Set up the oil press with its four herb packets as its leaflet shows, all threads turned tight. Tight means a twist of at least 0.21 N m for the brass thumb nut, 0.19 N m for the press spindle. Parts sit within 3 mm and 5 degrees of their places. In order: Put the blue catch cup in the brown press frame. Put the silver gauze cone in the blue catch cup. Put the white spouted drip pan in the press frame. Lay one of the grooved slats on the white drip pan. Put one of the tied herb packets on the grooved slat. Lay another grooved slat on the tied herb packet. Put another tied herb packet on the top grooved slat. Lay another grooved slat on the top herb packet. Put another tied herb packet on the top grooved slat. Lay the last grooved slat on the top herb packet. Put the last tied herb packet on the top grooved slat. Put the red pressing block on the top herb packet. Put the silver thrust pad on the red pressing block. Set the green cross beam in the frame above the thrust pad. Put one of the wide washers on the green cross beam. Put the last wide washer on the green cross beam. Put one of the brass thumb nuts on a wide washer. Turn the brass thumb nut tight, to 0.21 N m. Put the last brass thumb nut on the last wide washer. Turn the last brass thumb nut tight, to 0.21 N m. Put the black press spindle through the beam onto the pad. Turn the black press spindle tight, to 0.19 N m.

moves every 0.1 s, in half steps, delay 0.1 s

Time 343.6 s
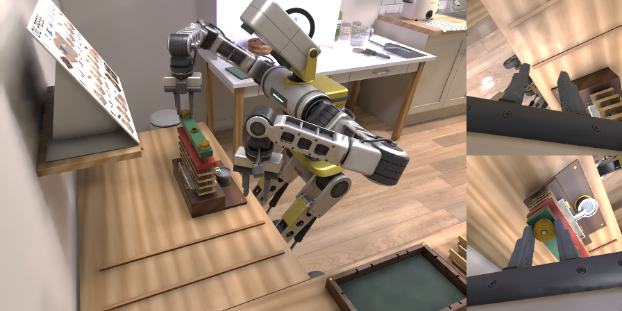C533 R465621496501600500598499480029e476576566 L518641418500600500405500531041e587603405

R500500500502612502500e520474497
R500500500502612500500
R500500500500612500500
R500500500500612500500
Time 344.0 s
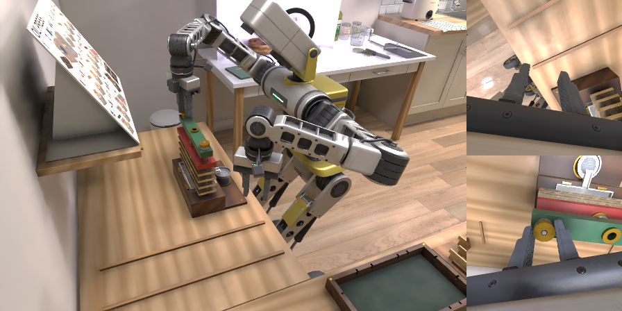C533 R465621496501600500560500420029e479572566 L518641418500600500405500531041e587603405

R500500500502612500500e524474493
R500500500502612500500
R500500500502612502500
R500500500502612502500
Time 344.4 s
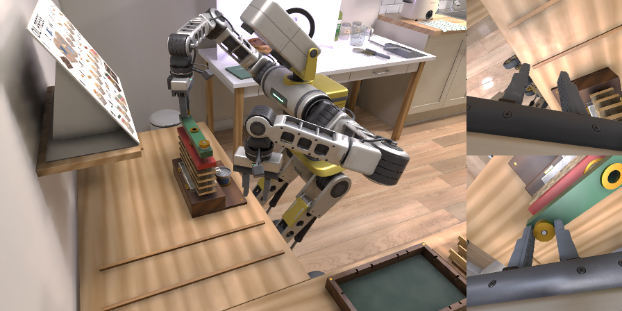C533 R465621496501600500471500404029e485566565 L518641419500600500405500531041e587603405

R500500500502614500500
R500500500500614500500
R500500500500606500500e532478487
R500500500502576500500
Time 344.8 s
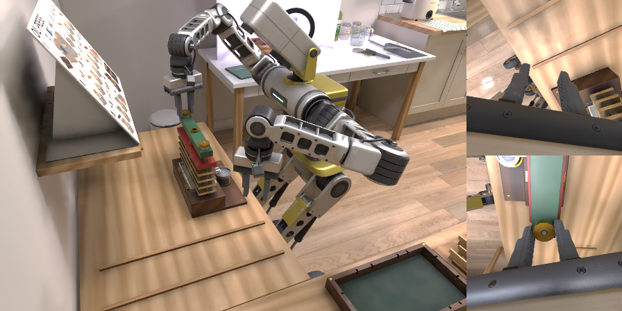C533 R465621496501600500410500457029e491561563 L518641419501600500405500531041e587603405

R500500500502544500510
R500500500500518500500
R500500500500496500500
R500500500500454500500
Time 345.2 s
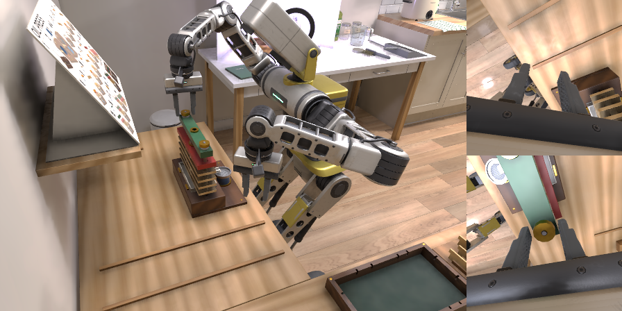C533 R465621496500600500404501473039e492560562 L518640419500600500405500531041e587603405

R500500500500412500500
R500500500500390500500
R500500500500388500500
R500500500500388500500
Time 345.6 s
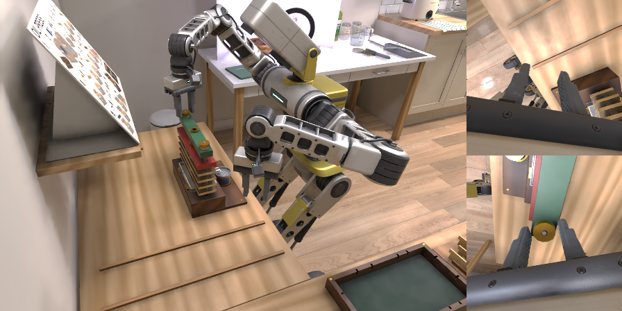C533 R465621496500600501446501416039e487564564 L518641419500600500405500531041e587603405

R500500500500388498500
R500502500500388498500e480518507
R500502500498388500500
R500500500498388500500
